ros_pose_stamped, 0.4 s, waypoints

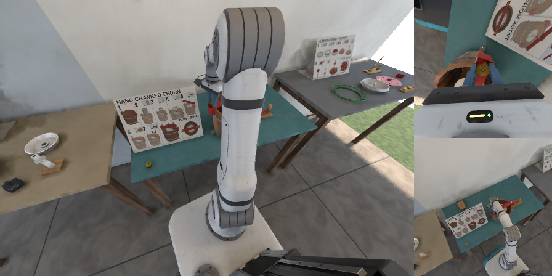R 523 -166 972, 0 0 -100, 94 34 0, 29. Base. Camera -7 117 1414, 57 -27 -77, -43 -90 0
pose: {position: {x: 0.5229, y: -0.1665, z: 0.9724}, orientation: {x: -0.573, y: -0.819, z: 0.000, w: 0.001}}
gripper: {position: 0.0288}
base: {forward: 0.0000, left: 0.0000, turn_left: 0.000}

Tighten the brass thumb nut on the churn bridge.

pose: {position: {x: 0.5226, y: -0.1651, z: 0.9723}, orientation: {x: -0.789, y: -0.615, z: 0.001, w: 0.003}}
gripper: {position: 0.0002}
base: {forward: -0.0001, left: 0.0000, turn_left: 0.000}
